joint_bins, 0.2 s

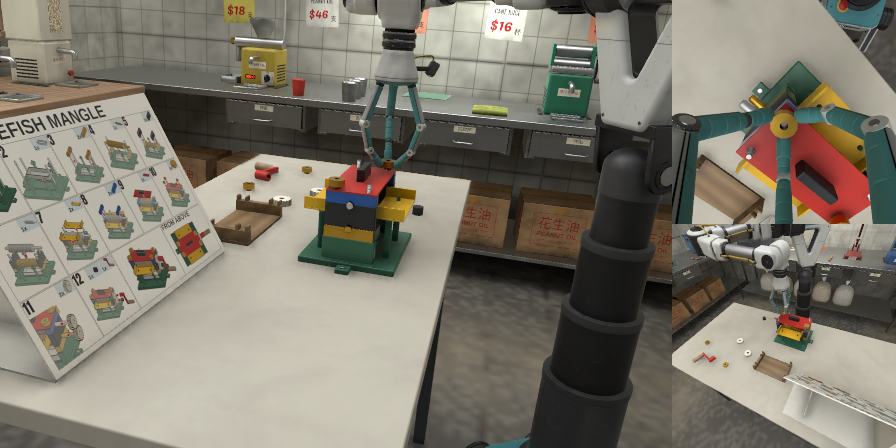R joints 83 69 -91 125 -96 86 167, 355 -240 154, 0 0 -100, 35 94 0, 23, tips 0 -18 199, 15 9 199, -16 9 199. Torso joints 457. Base. Camera 823 756 413, -33 -88 -34, -94 33 6

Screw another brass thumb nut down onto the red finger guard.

127 129 129 128 128 127 86 36 128 125 129 133 131 129 124 130 130 128 128 128 128
